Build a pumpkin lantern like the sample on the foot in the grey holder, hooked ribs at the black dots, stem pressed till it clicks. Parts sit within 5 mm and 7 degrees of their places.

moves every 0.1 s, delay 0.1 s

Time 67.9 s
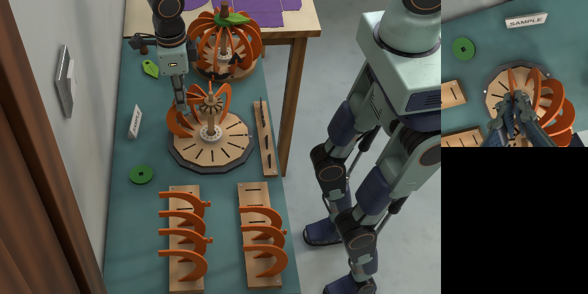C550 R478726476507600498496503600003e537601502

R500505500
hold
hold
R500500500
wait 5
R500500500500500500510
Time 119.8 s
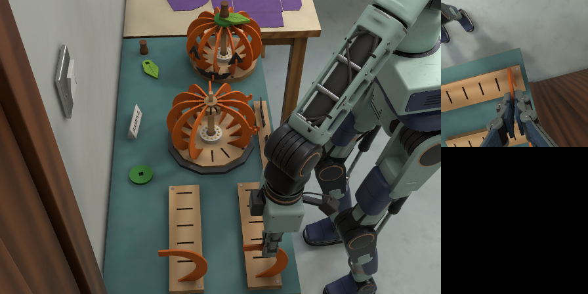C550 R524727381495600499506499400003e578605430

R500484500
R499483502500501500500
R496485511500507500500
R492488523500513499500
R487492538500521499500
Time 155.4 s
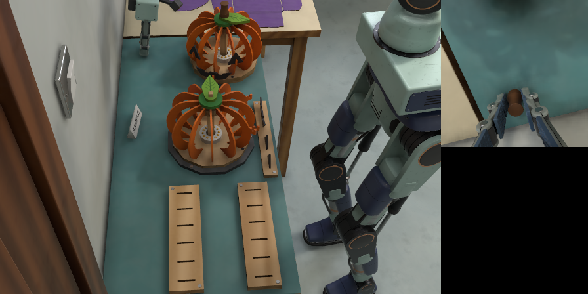C550 R445754563484599499505500400024e523641527

hold
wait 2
R501489498
R503479495
R508470486
R515469475
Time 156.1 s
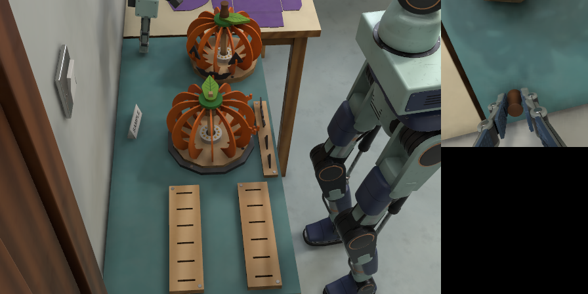C550 R446749561484599499505500400024e524633525

R521469465
R525471457e514453469
R527474454e516457467
R528476452
R528478453
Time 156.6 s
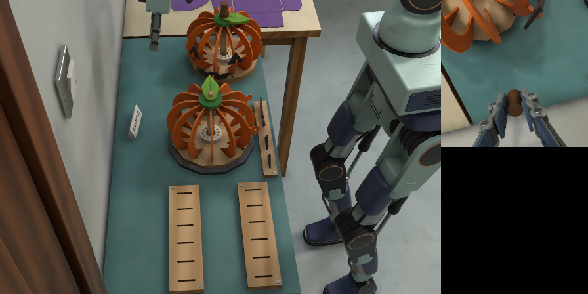C550 R458733540483599500505500400024e533607509

R528478454
R528478453
R528478453
R528478452
R527477452
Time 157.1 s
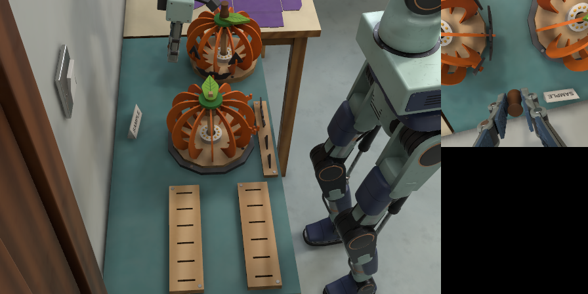C550 R472722517483599499505500400024e544593497

R528477452
R528478453
R528479452
R527480453
R523487459
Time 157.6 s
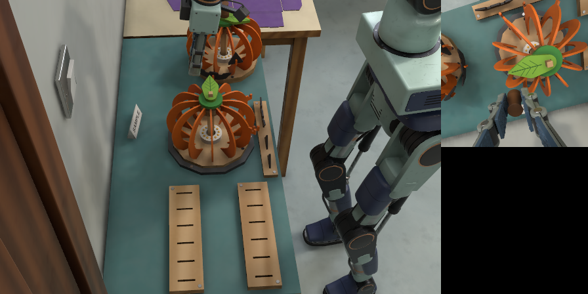C550 R487710491484599499505500400024e562581484

R518496468
R510506482
R503512493
R500510499
R500505500
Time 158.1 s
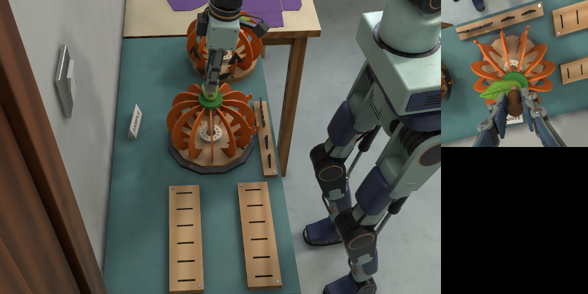C550 R495709477485599499505500400024e568578479

hold
hold
hold
R500500500
R501502500501500500500
R501504499
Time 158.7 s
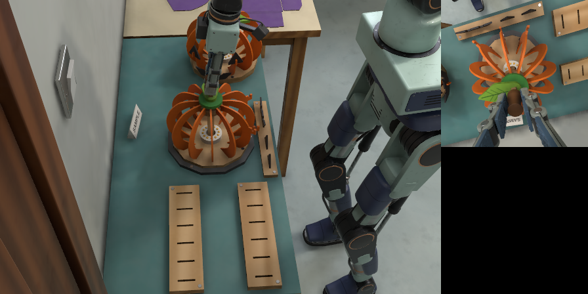C550 R495711477485599499505500400024e567579479

R501505499
R501505499
R501505500
R500506500
R500506500501500499500
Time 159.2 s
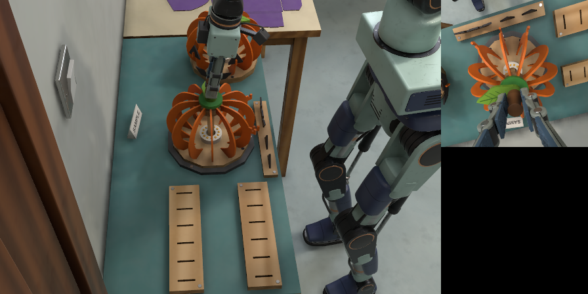C550 R496713476485599500505501400024e566580478

R500506500
R500505500500500500500
R500507500
hold
hold
